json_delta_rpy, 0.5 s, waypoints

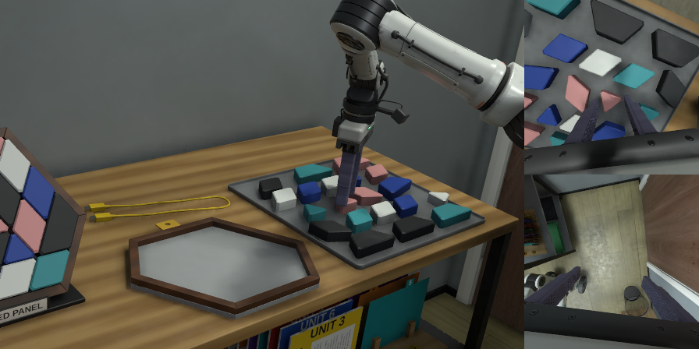R 483 -473 225, 0 0 -100, 0 -100 0, 128. L 432 326 43, -1 0 -100, -75 67 0, 52. Base. Camera -821 1101 692, 83 -39 -39, -37 -92 11

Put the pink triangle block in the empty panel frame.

{"right": {"position": {"x": 0.0, "y": 0.0, "z": 0.6}}, "left": {"position": {"x": 0.4, "y": 0.1, "z": -10.0}, "rotation": {"roll": 0.0, "pitch": -0.1, "yaw": 0.0}, "grip": 0.09}, "base": {"forward": -0.2, "left": 0.0, "turn_left": 0.0}}
